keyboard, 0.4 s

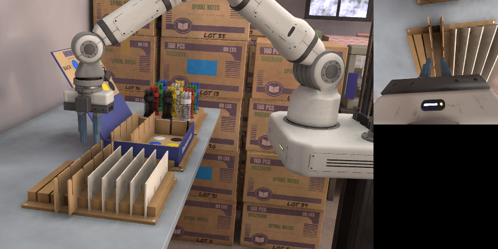R -227 328 967, 0 100 0, 98 0 -18, 22. Base. Camera 447, 1 28 96, 100 -4 0

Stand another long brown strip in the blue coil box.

> a12 s31
